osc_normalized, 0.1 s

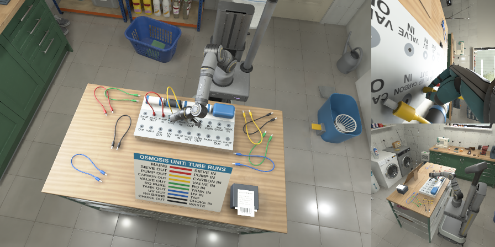R 467 -261 63, -50 -30 -81, 51 -86 0, 2, tips 9 29 103, 13 49 105, 6 38 53. Base. Camera 1065 -116 1191, -45 -5 -89, -16 99 2

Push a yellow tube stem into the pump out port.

[0.000, 0.000, 0.000, 0.000, 0.000, 0.000, 1.00, -0.036, -0.121, 0.065, -0.032, 0.125, 0.082, 0.000, 0.000, 0.000, 0.000, 0.000, 0.000]
